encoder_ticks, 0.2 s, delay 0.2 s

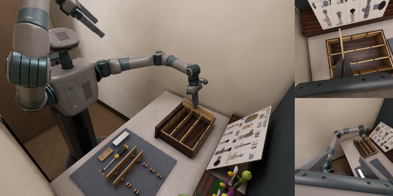R joints 129 7 -34 96 114 -99 -117, 276 91 677, 18 67 -72, 84 -48 -24, 128. L joints 99 56 -92 81 -91 78 19, 735 453 173, 31 -5 -95, -12 -99 1, 5. Torso joints 668. Base. Camera 914 -410 849, -45 66 -60, 81 58 3
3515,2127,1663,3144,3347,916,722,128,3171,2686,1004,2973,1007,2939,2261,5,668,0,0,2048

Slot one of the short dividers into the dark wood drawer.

3515,2127,1663,3144,3348,916,722,128,3159,2689,1000,2966,994,2928,2268,0,668,0,0,2048
